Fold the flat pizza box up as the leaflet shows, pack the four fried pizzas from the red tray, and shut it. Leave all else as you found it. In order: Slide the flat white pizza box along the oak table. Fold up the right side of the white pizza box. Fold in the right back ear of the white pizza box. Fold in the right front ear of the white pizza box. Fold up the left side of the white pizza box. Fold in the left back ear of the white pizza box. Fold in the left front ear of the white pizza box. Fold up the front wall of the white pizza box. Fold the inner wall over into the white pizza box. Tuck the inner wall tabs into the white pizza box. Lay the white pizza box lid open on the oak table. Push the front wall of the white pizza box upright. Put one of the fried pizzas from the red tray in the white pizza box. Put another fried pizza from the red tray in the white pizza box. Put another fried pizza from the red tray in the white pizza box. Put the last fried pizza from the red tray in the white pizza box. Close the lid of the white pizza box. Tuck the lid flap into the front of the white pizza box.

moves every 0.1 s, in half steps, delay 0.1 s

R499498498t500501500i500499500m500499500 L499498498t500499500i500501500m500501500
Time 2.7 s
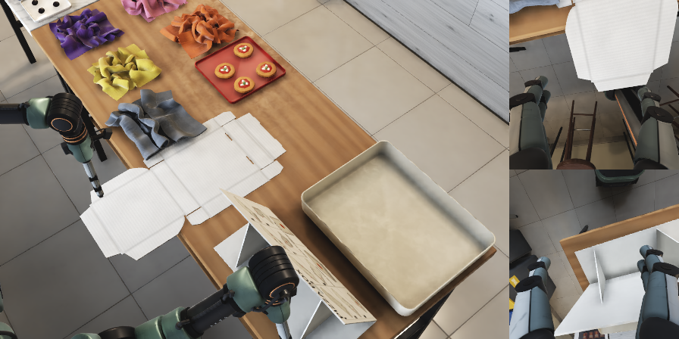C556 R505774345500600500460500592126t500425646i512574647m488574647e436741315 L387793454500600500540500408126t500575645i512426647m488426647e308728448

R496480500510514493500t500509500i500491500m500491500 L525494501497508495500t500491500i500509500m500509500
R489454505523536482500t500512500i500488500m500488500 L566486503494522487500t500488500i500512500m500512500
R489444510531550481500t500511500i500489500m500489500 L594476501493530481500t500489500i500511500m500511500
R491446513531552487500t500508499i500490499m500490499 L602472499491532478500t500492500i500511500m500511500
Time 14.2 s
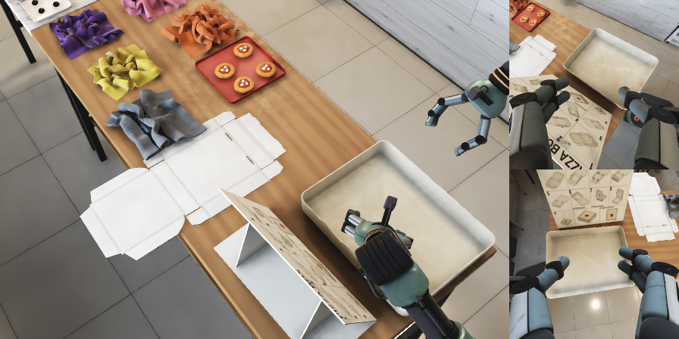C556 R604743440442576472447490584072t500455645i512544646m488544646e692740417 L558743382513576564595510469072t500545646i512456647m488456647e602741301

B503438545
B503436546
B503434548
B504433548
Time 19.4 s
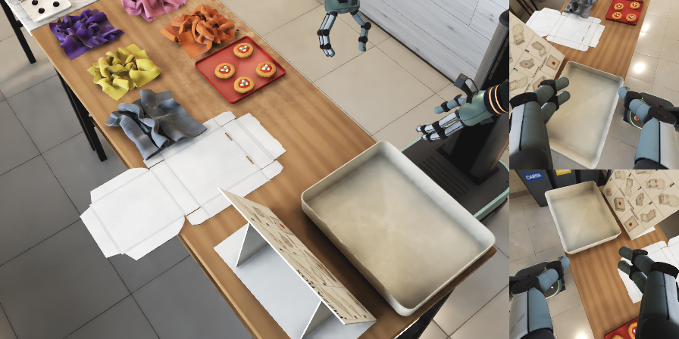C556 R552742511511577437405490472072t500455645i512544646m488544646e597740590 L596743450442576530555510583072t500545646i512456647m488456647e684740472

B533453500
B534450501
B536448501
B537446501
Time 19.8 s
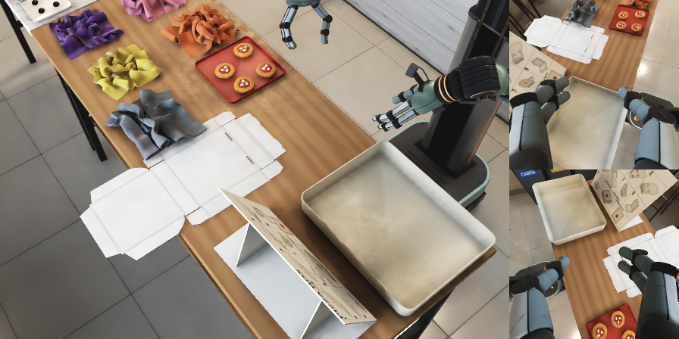C556 R527743519511576436405491472072t500455645i512544646m488544646e574740598 L571743459442576530555510583072t500545646i512456647m488456647e661741480

B537446501
B536448501
B534451501
B530456501
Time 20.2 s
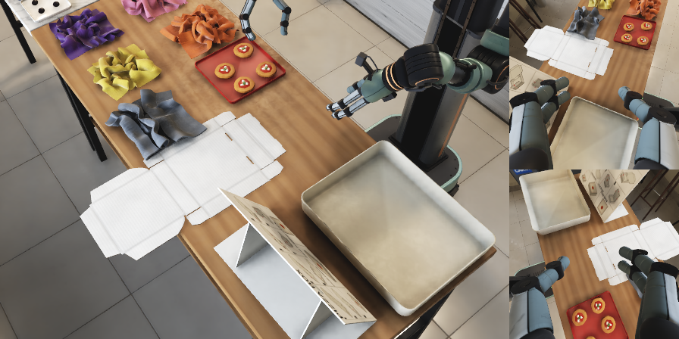C556 R501743528511576436405490471072t500455645i512544646m488544646e548740607 L545743468442576529555510583072t500545646i512456647m488456647e635741489

B525463500
B519472500
B513480500
B508489500
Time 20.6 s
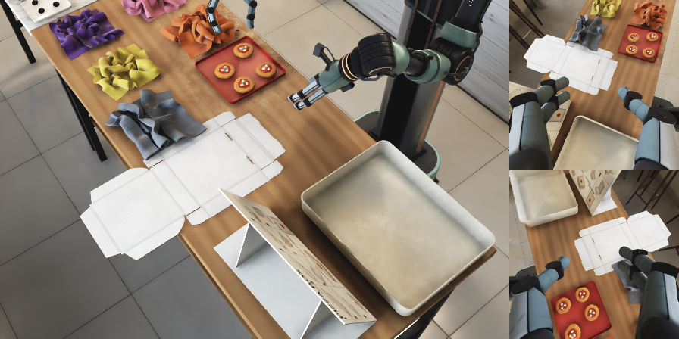C556 R480743535512576436405491471072t500455645i512544646m488544646e528741613 L525743475442576529555510583072t500545646i512456647m488456647e616741496

hold
hold
hold
hold
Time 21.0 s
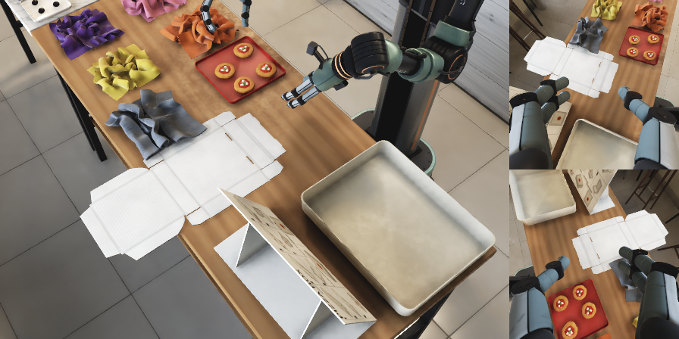C556 R479742536511576436405490471072t500455645i512544646m488544646e525741614 L523743475442576529555510583072t500545646i512456647m488456647e612741497

hold
hold
hold
hold
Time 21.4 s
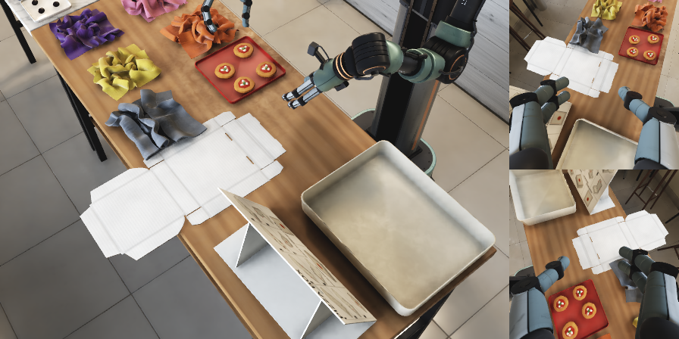C556 R478743536512576436405491471072t500455645i512544646m488544646e525740614 L523743476442576529555510583072t500545646i512456647m488456647e612741497

hold
R503500501 L503500501
R501508502e498508496 L503506501e497508499
R501518502e498520496 L501518502e497520499
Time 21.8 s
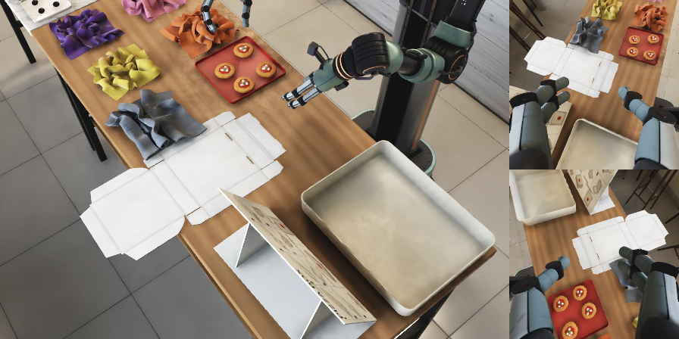C556 R479743536511576436405490471072t500455645i512544646m488544646e525740614 L523743475442576529555510583072t500545646i512456647m488456647e612741497

R501528502e498530496 L501530502e497530499
R503538501e499536498 L501538502e498536501
R503548501e503542501 L503548501e501542502
R503548501e502544499 L503548501e501544502
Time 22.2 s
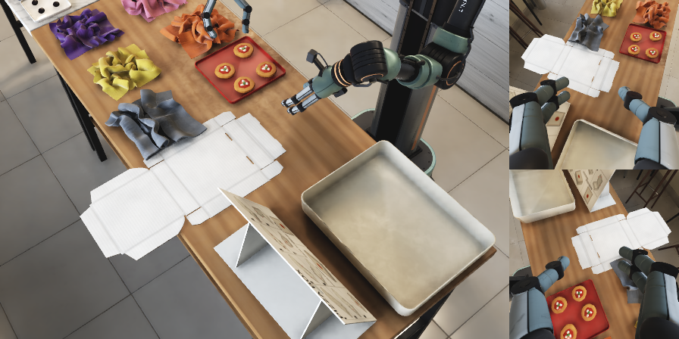C556 R478749536511576436405490471072t500455645i512544646m488544646e525747614 L523749476442576529555510583072t500545646i512456647m488456647e612747497

R501542502e499540498 L503542501e498540501
R501540502e499540498 L503538501e497538499
R502540504e499540498 L501538502e497540499
R504540503e499542498 L501540502e497540499
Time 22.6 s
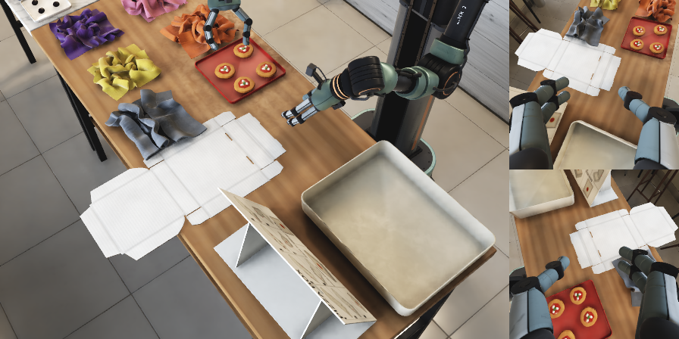C556 R478760536511576436405490471072t500455645i512544646m488544646e526756615 L523760475442576529555510583072t500545646i512456647m488456647e613756498

R503536501e498538496 L501536502e497538499
R503536501e498538496 L503536501e497538499
R501538502e499540498 L503538501e497540499
R501538502e499540498 L503540501e497540499
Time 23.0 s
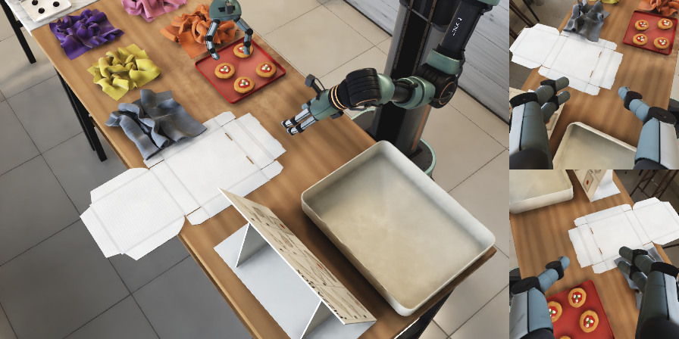C556 R479769536511576436405490471072t500455645i512544646m488544646e526765615 L523769475442576529555510583072t500545646i512456647m488456647e613765498

R501536502e498538496 L501538502e497538499
R503536501e498538496 L501536502e497538499
R503536501e498538496 L503534501e497538499
R503538501e499540498 L503536501e497540499
